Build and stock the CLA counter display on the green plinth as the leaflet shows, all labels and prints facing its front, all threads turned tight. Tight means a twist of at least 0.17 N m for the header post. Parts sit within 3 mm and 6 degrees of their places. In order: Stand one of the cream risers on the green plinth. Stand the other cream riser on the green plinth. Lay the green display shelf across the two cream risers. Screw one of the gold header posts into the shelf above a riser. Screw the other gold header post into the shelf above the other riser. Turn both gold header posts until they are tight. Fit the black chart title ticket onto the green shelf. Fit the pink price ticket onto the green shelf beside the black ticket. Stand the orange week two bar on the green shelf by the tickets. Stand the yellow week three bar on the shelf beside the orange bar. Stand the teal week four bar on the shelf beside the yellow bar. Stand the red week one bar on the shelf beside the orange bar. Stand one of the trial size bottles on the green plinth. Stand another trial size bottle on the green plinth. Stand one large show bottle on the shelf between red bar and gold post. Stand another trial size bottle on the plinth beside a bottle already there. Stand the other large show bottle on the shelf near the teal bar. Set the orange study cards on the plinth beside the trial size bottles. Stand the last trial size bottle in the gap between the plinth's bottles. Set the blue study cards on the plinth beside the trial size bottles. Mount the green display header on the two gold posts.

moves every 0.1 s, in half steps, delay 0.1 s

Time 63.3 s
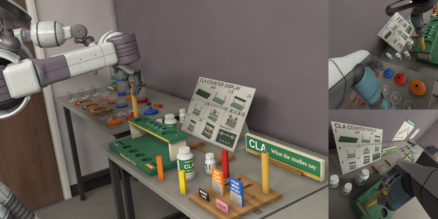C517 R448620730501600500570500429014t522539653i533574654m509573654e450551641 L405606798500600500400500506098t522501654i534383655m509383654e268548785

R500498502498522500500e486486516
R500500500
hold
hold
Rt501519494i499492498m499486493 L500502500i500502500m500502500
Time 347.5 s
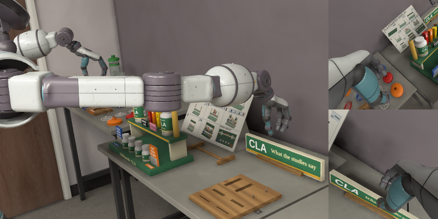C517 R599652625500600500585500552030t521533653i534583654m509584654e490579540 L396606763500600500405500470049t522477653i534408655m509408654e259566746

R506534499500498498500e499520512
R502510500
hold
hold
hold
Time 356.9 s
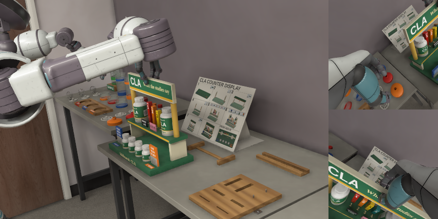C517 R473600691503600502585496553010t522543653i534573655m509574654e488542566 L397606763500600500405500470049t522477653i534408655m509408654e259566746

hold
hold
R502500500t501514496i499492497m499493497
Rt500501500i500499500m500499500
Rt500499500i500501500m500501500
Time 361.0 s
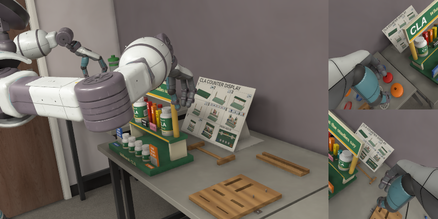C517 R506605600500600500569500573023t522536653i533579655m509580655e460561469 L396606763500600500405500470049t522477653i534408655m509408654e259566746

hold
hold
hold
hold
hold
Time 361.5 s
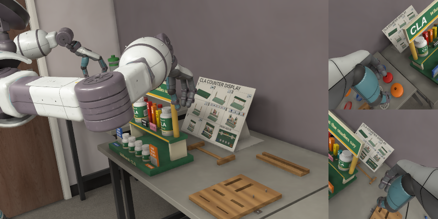C517 R506605600500600500569500573023t522536653i533579655m509580655e460561469 L396606763500600500405500470049t522477653i534408655m509408654e259566746

done
